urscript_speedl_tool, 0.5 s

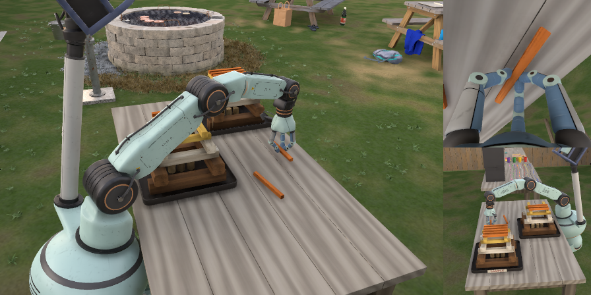R 249 717 1191, 5 100 2, 92 -5 38, 9, tips 0 -18 146, 7 8 142, -5 8 142. Base. Camera 763, 1 52 86, 100 -2 0

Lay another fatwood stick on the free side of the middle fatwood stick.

speedl(in_tool([-0.014, -0.168, -0.167, 0.00, 0.05, -0.73]), a=5)
rq_move(255)
set_thumb([0.000, -0.007, 0.005])
set_index([0.008, 0.004, 0.007])
set_middle([-0.005, 0.003, 0.005])
set_base([0.000, 0.000, 0.000])
